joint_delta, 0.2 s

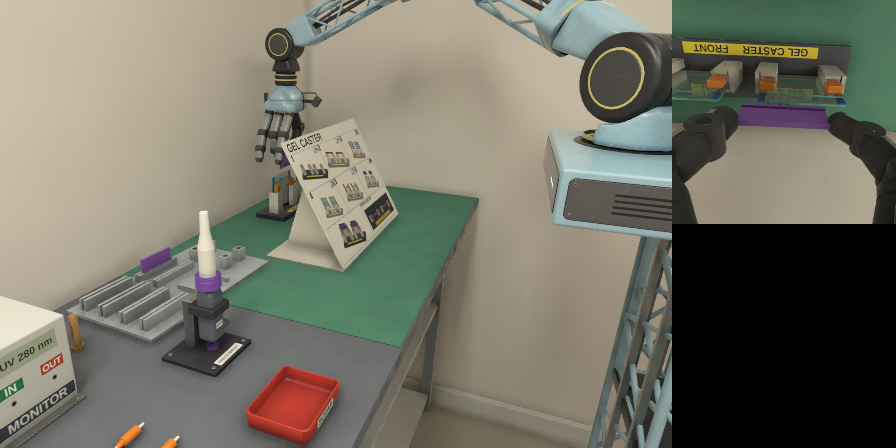R joints 44 61 40 70 -39 63 -87, 828 -332 178, 0 -1 -100, 7 100 -1, 73, tips 0 -50 176, 30 98 175, 0 47 178, -30 95 176. Torso joints 647. Base. Camera 245 932 468, 30 -89 -34, -94 -33 3

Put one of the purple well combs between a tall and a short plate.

R527525511447490529453486t500508499i500500500m500487498r500501500 T501 B500500500
